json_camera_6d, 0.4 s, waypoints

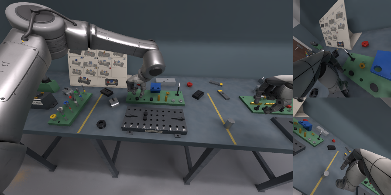R 413 27 398, 1 76 65, 9 -64 76, 20, tips 14 25 134, 17 75 135, 7 47 80, -11 43 71. L -50 -19 616, 0 77 64, 82 36 -44, 16, tips 15 -28 134, 16 -73 136, 7 -47 80, -11 -43 71. Base. Head 5 40. Camera 464, 0 -76 -65
{"right": {"position": [0.413, 0.027, 0.398], "rotation": [-0.996, -0.053, 0.071, 0.088, -0.645, 0.759], "gripper": 0.020, "thumb": [0.014, 0.025, 0.134], "index": [0.017, 0.075, 0.135], "middle": [0.007, 0.047, 0.080], "ring": [-0.011, 0.043, 0.071]}, "left": {"position": [-0.050, -0.019, 0.616], "rotation": [0.568, -0.529, 0.630, 0.823, 0.362, -0.438], "gripper": 0.016, "thumb": [0.015, -0.028, 0.134], "index": [0.016, -0.073, 0.136], "middle": [0.007, -0.047, 0.080], "ring": [-0.011, -0.043, 0.071]}, "base": [0.000, 0.000, 0.000], "head": [0.086, 0.699]}

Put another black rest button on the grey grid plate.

{"right": {"position": [0.413, 0.027, 0.398], "rotation": [-0.996, -0.052, 0.071, 0.088, -0.644, 0.760], "gripper": 0.020, "thumb": [0.014, 0.026, 0.134], "index": [0.017, 0.075, 0.135], "middle": [0.006, 0.047, 0.080], "ring": [-0.011, 0.043, 0.071]}, "left": {"position": [-0.058, -0.030, 0.638], "rotation": [0.570, -0.537, 0.623, 0.822, 0.367, -0.436], "gripper": 0.016, "thumb": [0.015, -0.028, 0.134], "index": [0.016, -0.073, 0.136], "middle": [0.007, -0.047, 0.080], "ring": [-0.011, -0.044, 0.071]}, "base": [0.000, 0.000, 0.000], "head": [0.086, 0.699]}
